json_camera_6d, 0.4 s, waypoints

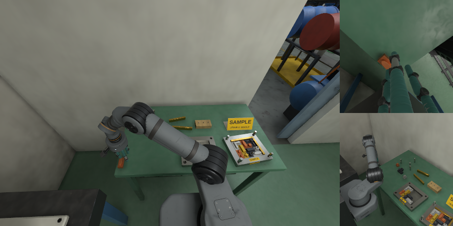R -276 266 839, 1 70 71, 99 -8 7, 43. Base. Camera 1696, 0 -70 -72
{"arm": {"position": [-0.276, 0.266, 0.839], "rotation": [-0.106, -0.708, 0.698, 0.994, -0.081, 0.069], "gripper": 0.043}, "base": [0.000, 0.000, 0.000]}

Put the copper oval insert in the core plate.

{"arm": {"position": [-0.311, 0.286, 0.855], "rotation": [-0.141, -0.712, 0.688, 0.990, -0.101, 0.098], "gripper": 0.043}, "base": [0.000, 0.000, 0.000]}
